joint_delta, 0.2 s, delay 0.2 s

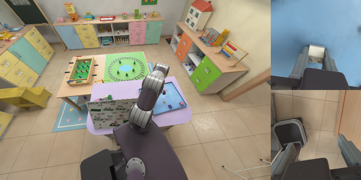R joints 43 17 30 101 0 31 -43, 322 -432 1031, 0 0 -100, 0 -100 0, 94. L joints 39 55 38 75 0 12 91, 353 423 802, -1 -1 -100, 77 64 -1, 32. Torso joints 812. Base. Head 65 56. Camera -28 65 1676, 24 51 -83, 91 -42 0

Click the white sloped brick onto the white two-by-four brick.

L501488501509498503502488 B500500500
